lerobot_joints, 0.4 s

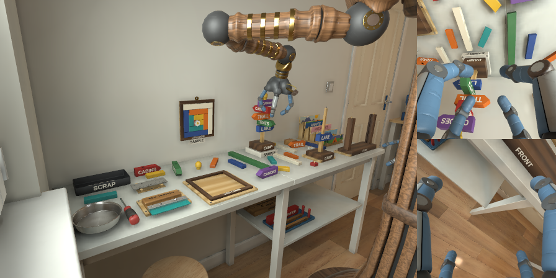R joints 60 -17 14 115 43 -92 14, 324 -541 820, 63 9 -77, 12 -99 -1, 195, tips 0 -110 179, 109 0 179, 0 109 179, -109 0 179. L joints 60 91 -102 139 63 -74 42, 552 191 1117, 33 -8 -94, -70 65 -30, 72, tips 0 46 178, 45 0 178, 0 -46 179, -45 0 179. Torso joints 474. Base. Camera -489 990 1309, 89 -37 -26, -39 -92 1
{"right_j1.pos": 60.1, "right_j2.pos": -16.5, "right_j3.pos": 14.3, "right_j4.pos": 115.5, "right_j5.pos": 43.2, "right_j6.pos": -91.7, "right_j7.pos": 13.8, "right_grip.pos": 100, "right_thumb_x.pos": 0.0, "right_thumb_y.pos": -109.6, "right_thumb_z.pos": 178.9, "right_index_x.pos": 109.4, "right_index_y.pos": 0.0, "right_index_z.pos": 179.0, "right_middle_x.pos": 0.0, "right_middle_y.pos": 109.4, "right_middle_z.pos": 179.0, "right_ring_x.pos": -109.4, "right_ring_y.pos": 0.0, "right_ring_z.pos": 179.0, "left_j1.pos": 59.7, "left_j2.pos": 90.9, "left_j3.pos": -101.6, "left_j4.pos": 138.6, "left_j5.pos": 63.0, "left_j6.pos": -73.9, "left_j7.pos": 42.1, "left_grip.pos": 37, "left_thumb_x.pos": 0.0, "left_thumb_y.pos": 45.8, "left_thumb_z.pos": 178.3, "left_index_x.pos": 45.2, "left_index_y.pos": 0.1, "left_index_z.pos": 178.4, "left_middle_x.pos": -0.2, "left_middle_y.pos": -45.8, "left_middle_z.pos": 178.7, "left_ring_x.pos": -45.3, "left_ring_y.pos": -0.3, "left_ring_z.pos": 178.7, "t1.pos": 473.5, "forward.pos": 0.0, "left.pos": 0.0, "turn_left.pos": 0.0}

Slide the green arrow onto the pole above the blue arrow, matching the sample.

{"right_j1.pos": 60.1, "right_j2.pos": -16.6, "right_j3.pos": 14.2, "right_j4.pos": 115.2, "right_j5.pos": 43.1, "right_j6.pos": -91.4, "right_j7.pos": 13.7, "right_grip.pos": 100, "right_thumb_x.pos": 0.0, "right_thumb_y.pos": -109.6, "right_thumb_z.pos": 178.9, "right_index_x.pos": 109.4, "right_index_y.pos": 0.0, "right_index_z.pos": 179.0, "right_middle_x.pos": 0.0, "right_middle_y.pos": 109.4, "right_middle_z.pos": 179.0, "right_ring_x.pos": -109.4, "right_ring_y.pos": 0.0, "right_ring_z.pos": 179.0, "left_j1.pos": 72.4, "left_j2.pos": 90.6, "left_j3.pos": -107.6, "left_j4.pos": 136.0, "left_j5.pos": 59.0, "left_j6.pos": -65.6, "left_j7.pos": 28.2, "left_grip.pos": 37, "left_thumb_x.pos": 0.0, "left_thumb_y.pos": 45.9, "left_thumb_z.pos": 178.3, "left_index_x.pos": 45.9, "left_index_y.pos": 0.1, "left_index_z.pos": 178.4, "left_middle_x.pos": -0.2, "left_middle_y.pos": -45.9, "left_middle_z.pos": 178.7, "left_ring_x.pos": -45.9, "left_ring_y.pos": -0.7, "left_ring_z.pos": 178.6, "t1.pos": 476.0, "forward.pos": 0.0, "left.pos": 0.1, "turn_left.pos": 0.0}
